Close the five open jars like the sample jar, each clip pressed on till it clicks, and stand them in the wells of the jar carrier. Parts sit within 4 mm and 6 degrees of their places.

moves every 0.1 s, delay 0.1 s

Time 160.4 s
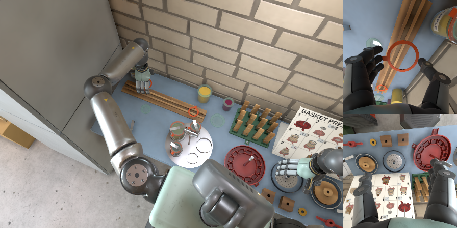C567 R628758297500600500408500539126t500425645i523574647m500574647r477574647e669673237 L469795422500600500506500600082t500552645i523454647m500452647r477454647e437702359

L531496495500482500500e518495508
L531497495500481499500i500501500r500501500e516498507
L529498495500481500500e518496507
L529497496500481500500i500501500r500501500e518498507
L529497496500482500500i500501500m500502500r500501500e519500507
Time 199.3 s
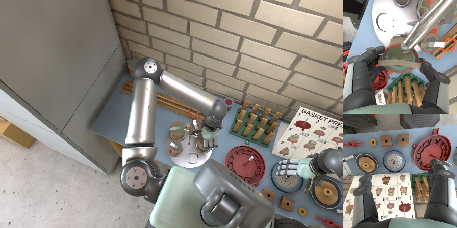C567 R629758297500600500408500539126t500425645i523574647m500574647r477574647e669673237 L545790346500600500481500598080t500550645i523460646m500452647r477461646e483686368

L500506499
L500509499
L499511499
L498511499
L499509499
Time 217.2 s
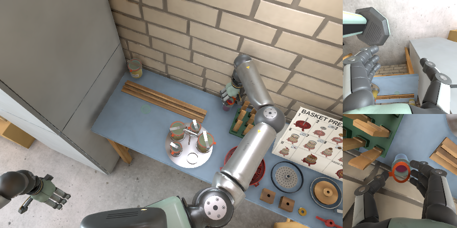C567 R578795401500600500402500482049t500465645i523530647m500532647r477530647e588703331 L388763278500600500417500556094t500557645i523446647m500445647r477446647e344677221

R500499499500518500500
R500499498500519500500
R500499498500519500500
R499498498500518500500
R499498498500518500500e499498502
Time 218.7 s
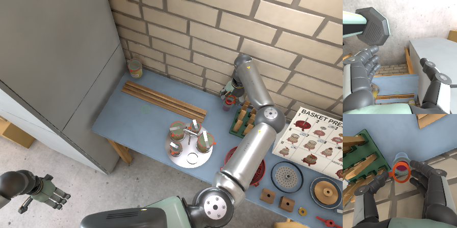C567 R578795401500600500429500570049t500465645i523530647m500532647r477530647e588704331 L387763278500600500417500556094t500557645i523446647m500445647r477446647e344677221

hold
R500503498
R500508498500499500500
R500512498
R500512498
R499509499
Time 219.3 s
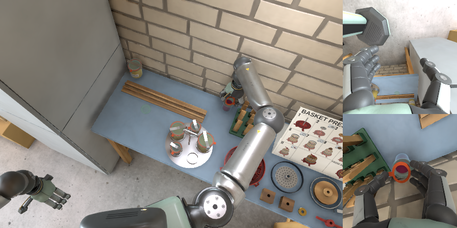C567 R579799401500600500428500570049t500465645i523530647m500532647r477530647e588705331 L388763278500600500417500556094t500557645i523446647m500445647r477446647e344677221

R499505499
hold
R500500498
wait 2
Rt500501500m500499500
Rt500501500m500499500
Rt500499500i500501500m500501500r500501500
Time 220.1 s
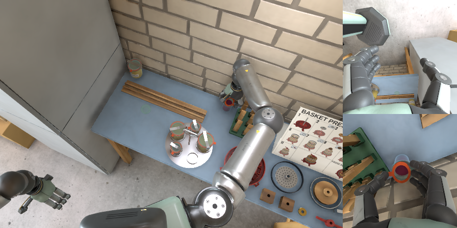C567 R578801401500600500428500570049t500465645i523530647m500532646r477530647e587707331 L387763278500600500417500556094t500557645i523446647m500445647r477446647e344677221

hold
Rt500498500i500502500m500502500r500502500
Rt500498500i500502500m500502500r500502500
Rt500494500i500506500m500506500r500506500
Rt500490500i500510500m500511501r500510500
Rt500488500i500513500m500516501r500513500
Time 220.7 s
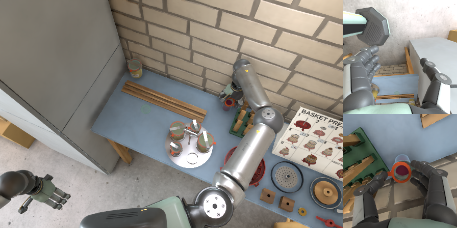C567 R579802401500600500428500570054t500462645i523533647m500534646r477533647e587707331 L387763278500600500417500556094t500557645i523446647m500445647r477446647e344677221

Rt500489500i500513500m500519500r500513500
Rt500494500m500516499
Rm500503500
R500496499m500496500
R500492499
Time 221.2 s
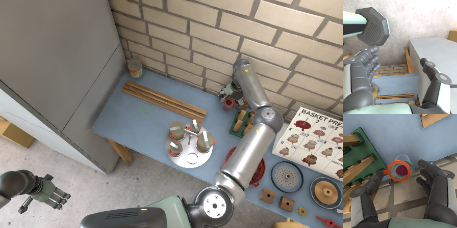C567 R579802401500600500428500570086t500451645i523548647m500554646r477548647e587707331 L388763278500600500417500556094t500557645i523446647m500445647r477446647e344677221

R499488499
R499485498m500498500
R500487498
hold
hold
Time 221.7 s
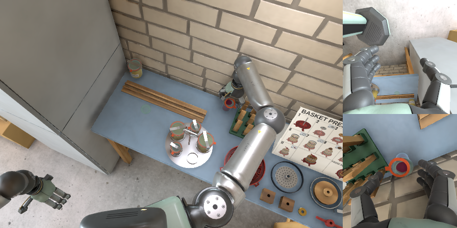C567 R579796401500600500428500570080t500450645i523548647m500548647r477548647e588705331 L388763278500600500417500556094t500557645i523446647m500445647r477446647e344677221

hold
R499499499
hold
R498499499
hold
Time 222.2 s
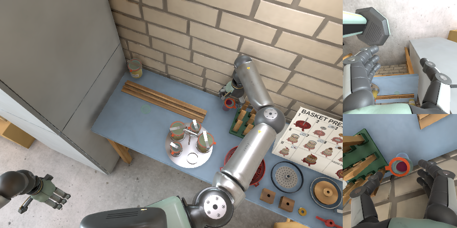C567 R578796401500600500428500570080t500450645i523548647m500548647r477548647e588705331 L388763278500600500417500556094t500557645i523446647m500445647r477446647e344677221

hold
hold
R489498500
R477498501e492496507
R472499501e489493508
R472499501e489494508
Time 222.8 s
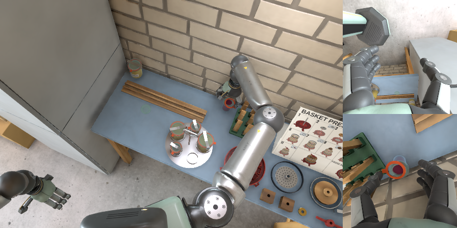C567 R575796401500600500428500570080t500450645i523548647m500548647r477548647e586704332 L388763278500600500417500556094t500557645i523446647m500445647r477446647e344677221

R473498501e489497508
R476500501e488500508
R485513500e490505508
R495524500
R501518501
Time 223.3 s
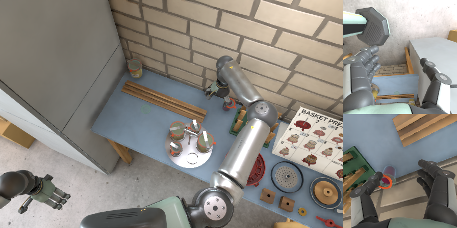C567 R561798402500600500428500570080t500450645i523548647m500548647r477548647e581703335 L387763278500600500417500556094t500557645i523446647m500445647r477446647e344677221

R504506501
R503498502
R503498501
hold
hold
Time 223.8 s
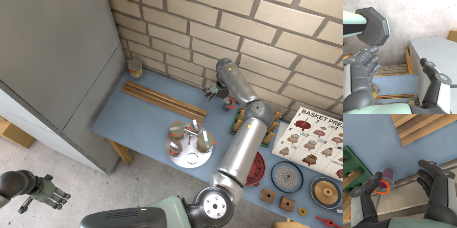C567 R562803403500600500428500570080t500450645i523548647m500548647r477548647e580705336 L388763278500600500417500556094t500557645i523446647m500445647r477446647e344677221

R497499496
R495497494
R497485495
R500475497
R510480497
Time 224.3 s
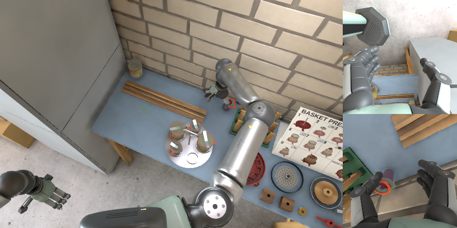C567 R561801402500600500428500570080t500450645i523548647m500548647r477548647e581704335 L387763278500600500417500556094t500557645i523446647m500445647r477446647e344677221

R521492496
R527498496
R527500497
R526500497
R525499496
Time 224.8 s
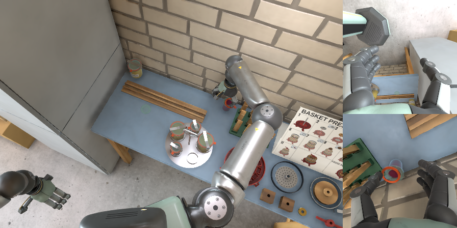C567 R571796401500600500428500570080t500450645i523548647m500548647r477548647e586703332 L388763278500600500417500556094t500557645i523446647m500445647r477446647e344677221

R515498496
hold
R500499499
hold
R498499499
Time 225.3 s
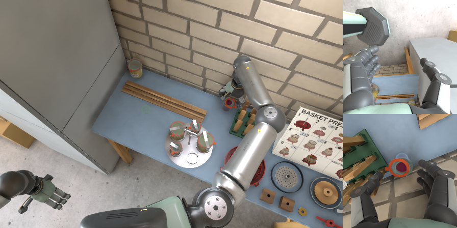C567 R578796401500600500428500570080t500450645i523548647m500548647r477548647e588703331 L388763278500600500417500556094t500557645i523446647m500445647r477446647e344677221

R488499500
R478499501
R473498501
R472498501
R473499501e487498508
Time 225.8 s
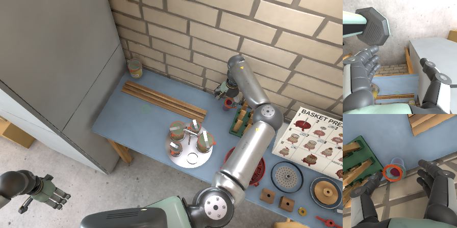C567 R572796401500600500428500570080t500450645i523548647m500548647r477548647e585703332 L388763278500600500417500556094t500557645i523446647m500445647r477446647e344677221

R475501501e488498508
R484512501e490503508
R495523500e491509507
R502518500e493508504
R503506501e496505503
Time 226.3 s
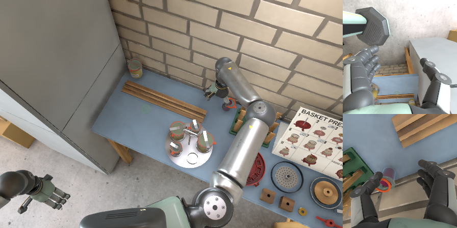C567 R560801402500600500428500570080t500450645i523548647m500548647r477548647e580704336 L387763278500600500417500556094t500557645i523446647m500445647r477446647e344677221

R503499503
R503498502
hold
hold
R498499496
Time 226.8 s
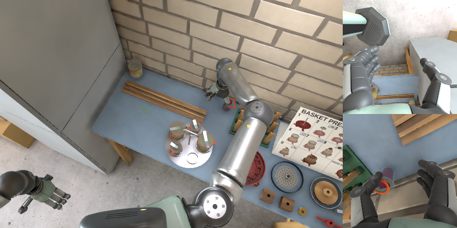C567 R562803404500600500428500570080t500450645i523548647m500548647r477548647e579705336 L387763278500600500417500556094t500557645i523446647m500445647r477446647e344677221

R495497493
R496485494
R500474497
R511480498
R521493497
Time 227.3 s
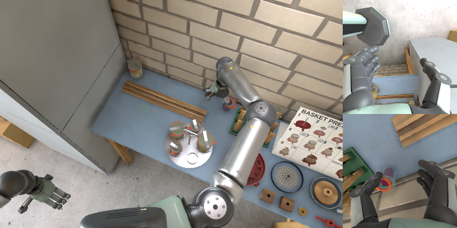C567 R561798402500600500428500570080t500450645i523548647m500548647r477548647e582703335 L388763278500600500417500556094t500557645i523446647m500445647r477446647e344677221

R526499496
R527499496
R527499496
R524499496
R515499497
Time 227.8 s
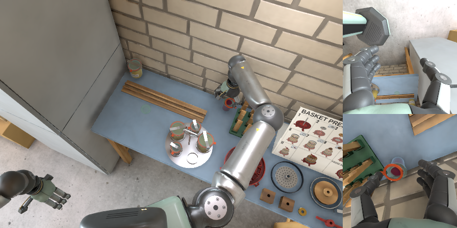C567 R574796401500600500428500570080t500450645i523548647m500548647r477548647e587703332 L388763278500600500417500556094t500557645i523446647m500445647r477446647e344677221

R505499498
hold
hold
R483499500
R467499501
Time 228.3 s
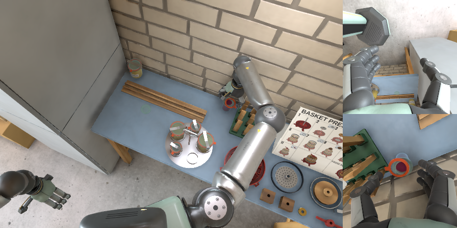C567 R578796401500600500428500570080t500450645i523548647m500548647r477548647e588703331 L387763278500600500417500556094t500557645i523446647m500445647r477446647e344677221

R459498502
R463501502e485497511
R477513500e488502509
R492523499
R502518500
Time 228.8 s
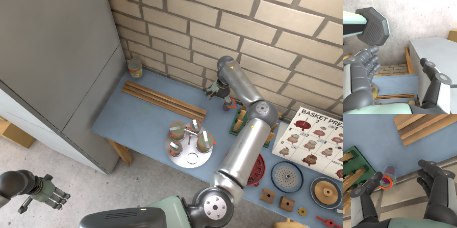C567 R561799402500600500428500570080t500450645i523548647m500548647r477548647e582703335 L387763278500600500417500556094t500557645i523446647m500445647r477446647e344676221

R504506502
R503499503
R502498502
hold
hold
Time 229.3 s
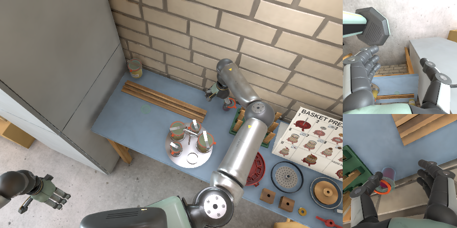C567 R562803403500600500428500570080t500450645i523548647m500548647r477548647e580705336 L388763278500600500417500556094t500557645i523446647m500445647r477446647e344677221

R498499496
R496497493
R497485494
R501474497
R515479497
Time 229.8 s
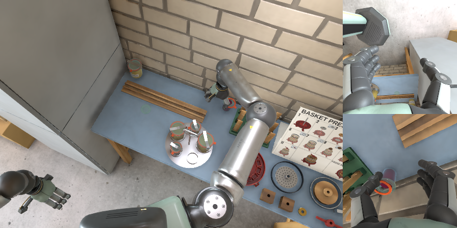C567 R561801402500600500428500570080t500450645i523548647m500548647r477548647e582704335 L388763278500600500417500556094t500557645i523446647m500445647r477446647e344677221

R531491496
R539499496
R537500497
R523500497
hold
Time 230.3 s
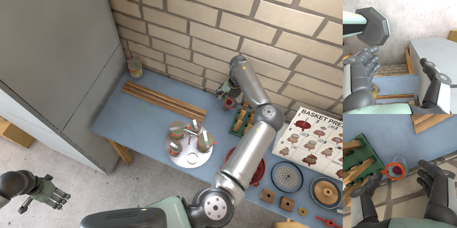C567 R574796401500600500428500570080t500450645i523548647m500548647r477548647e587703331 L388763278500600500417500556094t500557645i523446647m500445647r477446647e344677221

hold
hold
R498499495500493500500
R498500492500486500500
R498501490500483500500
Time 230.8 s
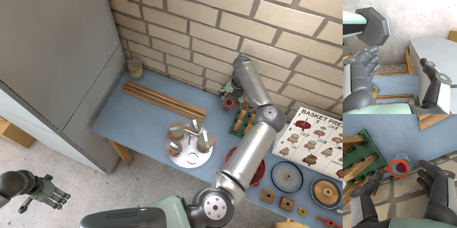C567 R578796400500600500426500567080t500450645i523548647m500548647r477548647e588703331 L387763278500600500417500556094t500557645i523446647m500445647r477446647e344677221

R497501491500483500500
R497501491500483500500
R497501491500482500500
R497501491500483500500e502497497
R497502491500484500500e503495497
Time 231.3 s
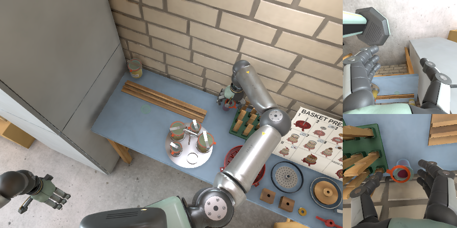C567 R577797396500600500409500543080t500450645i523548647m500548647r477548647e592703328 L388763278500600500417500556094t500557645i523446647m500445647r477446647e344677221

R498508494500490501500e500501500
R500514497
R500514499
R500509499
R498503500
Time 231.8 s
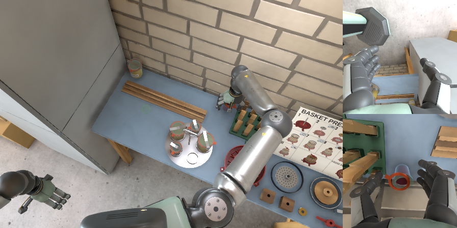C567 R576802394500600500403500525080t500450645i523548647m500548647r477548647e592703327 L388763278500600500417500556094t500557645i523446647m500445647r477446647e344677221

R497499501
R496498502
R496499502
R496499503
R496499502
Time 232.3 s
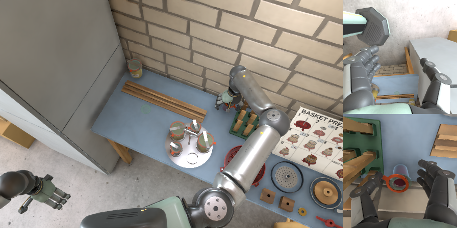C567 R575804395500600500403500525080t500450645i523548647m500548647r477548647e591704328 L388763278500600500417500556094t500557645i523446647m500445647r477446647e344677221

R497499501
R498499501
R498498501
hold
hold
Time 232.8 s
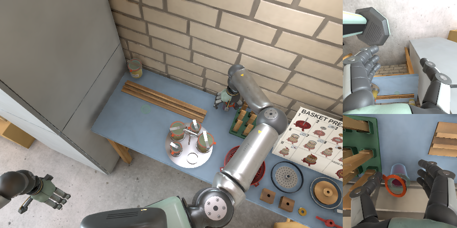C567 R574804396500600500403500525080t500450645i523548647m500548647r477548647e589704330 L388763278500600500417500556094t500557645i523446647m500445647r477446647e344677221

hold
hold
hold
R500499498
hold
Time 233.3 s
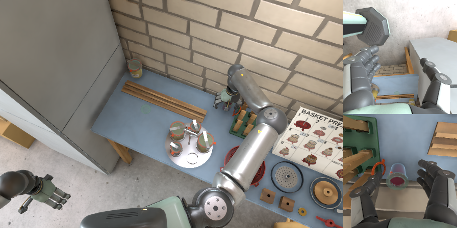C567 R573804397500600500403500525080t500450645i523548647m500548647r477548647e589704330 L388763278500600500417500556094t500557645i523446647m500445647r477446647e344677221

hold
R500499499
hold
R500500499t500498500i500502500m500502500r500502500
R501504500t500494500i500506500m500506500r500506500
R501508500
R501513501
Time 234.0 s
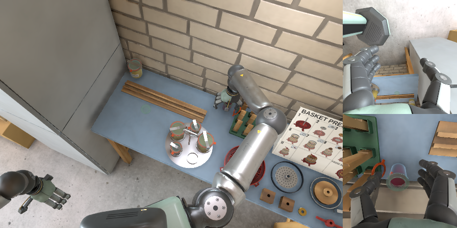C567 R574806397500600500403500525086t500447645i523551647m500551647r477551647e589704330 L387763278500600500417500556094t500557645i523446647m500445647r477446647e344677221

R502516502
R502516501m500501500
R502514501
R502512500
R502510500
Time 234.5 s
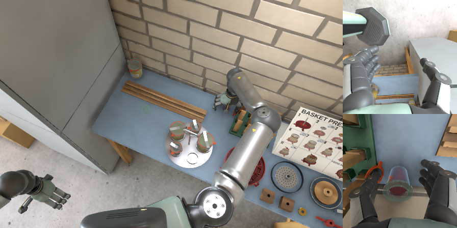C567 R575813398500600499403500525091t500445645i523554647m500554647r477554647e586708332 L388763278500600500417500556094t500557645i523446647m500445647r477446647e344677221

R501507499
R500505499
R498504498
R497503496
R496503494
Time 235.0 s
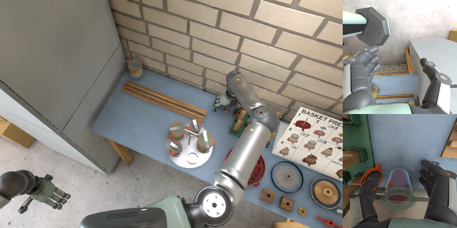C567 R575818398500600500403500525093t500444645i523554647m500554647r477554647e585710333 L388763278500600500417500556094t500557645i523446647m500445647r477446647e344677221

R495503493500500500500
R495504493
R495504492
R495504491t500504500
R496502491
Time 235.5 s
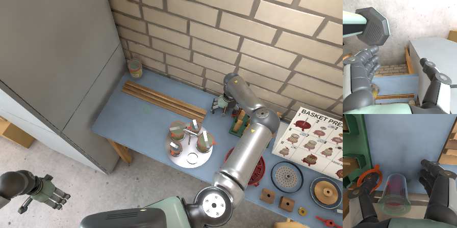C567 R572819396501600500403501524095t500441645i523554647m500554647r477554647e586710332 L387763278500600500417500556094t500557645i523446647m500445647r477446647e344677221

Rt500502500
R499498497
Rt500499500
R499499499
hold
hold
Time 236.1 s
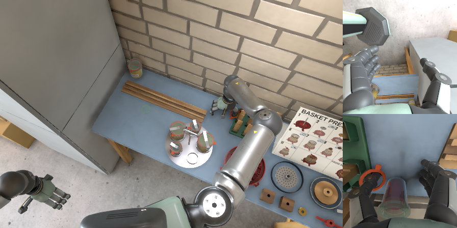C567 R571820394500600500403500525092t500444645i523554647m500554647r477554647e588710331 L387763278500600500417500556094t500557645i523446647m500445647r477446647e344677221

R499499498500504500500t500504500i500498499m500497500r500498499
R498499497500508500500t500507500i500494499m500493500r500494499
R498499497500512500500t500511500i500491500m500490500r500491500
R498499498500515499500t500510500i500490500m500489500r500490500
R496500499500516499500t500508500i500494500m500495500r500494500
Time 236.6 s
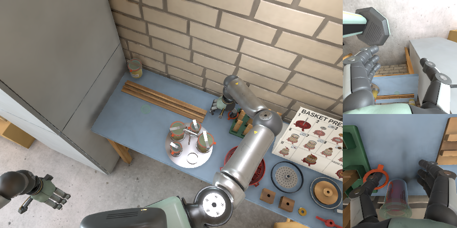C567 R571820393500600500407500538078t500451645i523548646m500547647r477548646e588711330 L388763278500600500417500556094t500557645i523446647m500445647r477446647e344677221

R494500500501517500500t500506500i500495500m500495500r500495500e497501503
R494499501501518500500t500495500i500499500m500499500r500499500e496500503
R495499501500517500500t500496500i500498500m500498500r500498500e494500505
R495499501500517500500t500498500i500497500m500498500r500497500e495504505
R494499502500517500500t500501500e494503505
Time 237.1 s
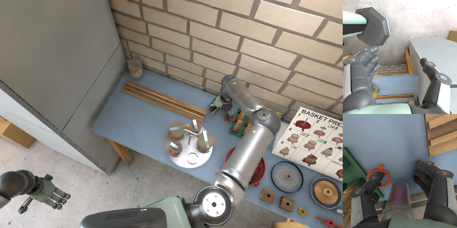C567 R568820394500600500424500565071t500452645i523542646m500541647r477542646e587711331 L387763278500600500417500556094t500557645i523446647m500445647r477446647e344677221

R493499502500516500500e493502506
R492499503500515500500e493505504
R491499503500513500500e492503505
R491500502500512500500t500501500e492501505
R490499503501511500500e493503506
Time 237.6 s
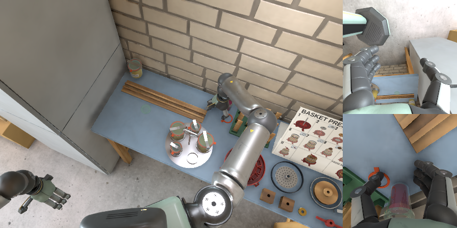C567 R564820396500600500445500584069t500453645i523540647m500540647r477540646e584713333 L388763278500600500417500556094t500557645i523446647m500445647r477446647e344677221

R492499503500509500500
R494500502500506500500
R496499501t500501500
R500497499501501500500
R504494499
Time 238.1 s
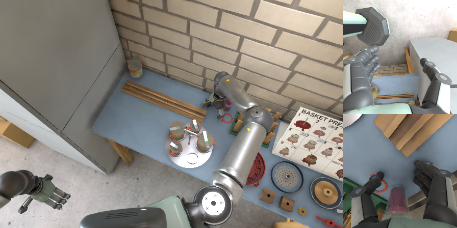C567 R560820397500600499456500590068t500454645i523539646m500540646r477539646e582714335 L387763278500600500417500556094t500557645i523446647m500445647r477446647e344677221

R506487499t500501500
R504480499t500502500i500501500m500501500r500501500
R502473499t500501500
R500471499499499500500t500502500i500500501m500499500r500500501
R500481499i500499500m500499500r500500501
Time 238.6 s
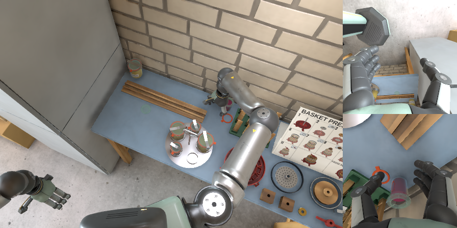C567 R563812397500600500456500590067t500455645i523540646m500540647r477540646e585710333 L388763278500600500417500556094t500557645i523446647m500445647r477446647e344677221

R500493499500499500500i500499500r500499500
Rt500502500i500501500m500501500r500501500
Rt500502500i500501500
R500499498500499500500r500501500
R500497496500492500500
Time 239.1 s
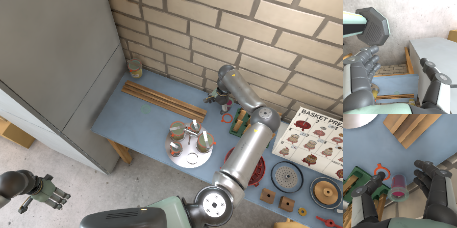C567 R563807397500600500455500589065t500457645i523540647m500540647r477540647e586708332 L387763278500600500417500556094t500557645i523446647m500445647r477446647e344677221

R501496495500485500500
R501495495500481500500
R501495495500480500500
R501495496500481500500
R501496496500482500500
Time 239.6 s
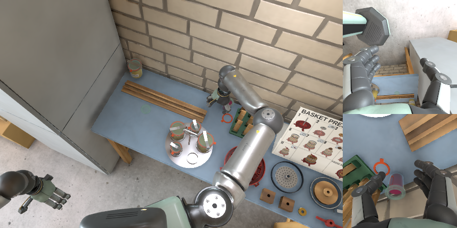C567 R563806395500600500430500572065t500457645i523540647m500540647r477540647e587707331 L388763278500600500417500556094t500557645i523446647m500445647r477446647e344677221

R501497496500489500500
hold
R500499499
hold
hold
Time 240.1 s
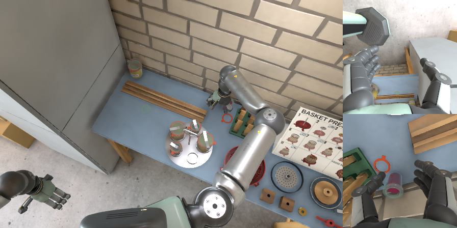C567 R564805395500600500422500562065t500457645i523540647m500540647r477540647e588707330 L388763278500600500417500556094t500557645i523446647m500445647r477446647e344677221

hold
Rt500499501i500504500m500502501r500503500
Rt500491503i500515500m500508502r500519501
Rt500482503i500540496m500522502r500540496
Rt500472500i500551488m500525500r500549488
Ri500542486m500525498r500543482
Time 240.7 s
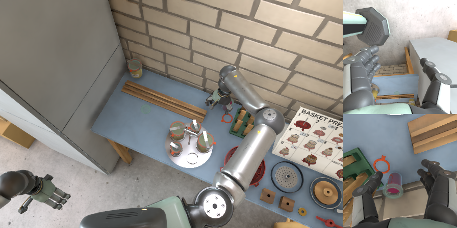C567 R564805395500600500422500562089t500447648i523565647m500554649r477566647e588707330 L387763278500600500417500556094t500557645i523446647m500445647r477446647e344677221

Rr500524487
Rt500493498i500511492r500511493
Rt500496499i500508494r500505496
Ri500506495r500504497
Rt500505499m500497500
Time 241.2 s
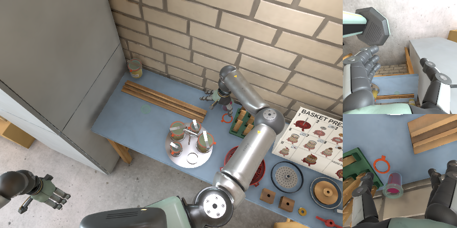C567 R564805395500600500422500562126t500429646i523599632m500573647r477599632e588707330 L387763278500600500417500556094t500557645i523446647m500445647r477446647e344677221

Rt500509499m500493500
R501500498t500510499m500490500
Rt500509499m500490499
R501500498t500507500m500490500
R501500498t500506500m500490500
R501500498t500505500m500489500
